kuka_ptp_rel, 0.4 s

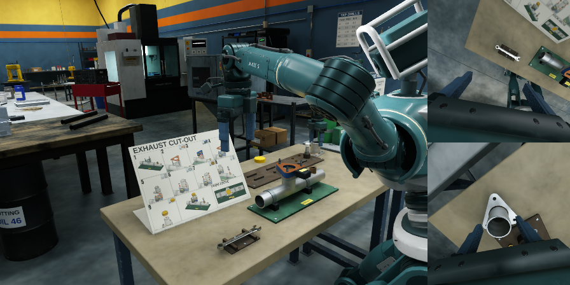R joints 91 62 -107 42 -77 79 -76, 482 -615 59, 0 1 -100, -82 57 0, 72. L joints -5 121 26 106 126 -98 27, 352 370 335, 0 0 -100, 0 -100 0, 110. Torso joints 377. Base. Camera -58 1002 554, 59 -76 -28, -80 -60 -4

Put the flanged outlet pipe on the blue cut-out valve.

R: PTP_REL {A1 -2.14, A2 -0.26, A3 0.10, A4 -0.11, A5 0.45, A6 -2.25, A7 0.12}
